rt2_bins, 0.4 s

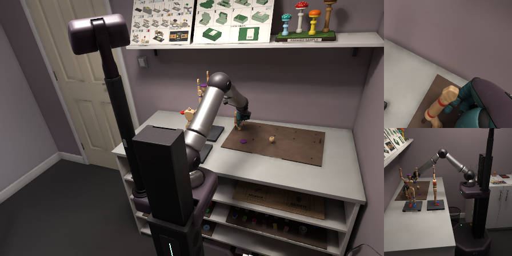R 725 -50 63, 3 18 -98, 100 -8 1, 14, tips 15 26 124, 16 67 126, 6 43 74, -10 41 65, -21 40 59. Base. Camera -644 -398 859, 77 39 -50, 39 -91 -10

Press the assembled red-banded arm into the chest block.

0 128 129 122 129 129 128 218 128 128 128 128 128 128 128 128 128 128 127 128 128 128 128 128 128 128
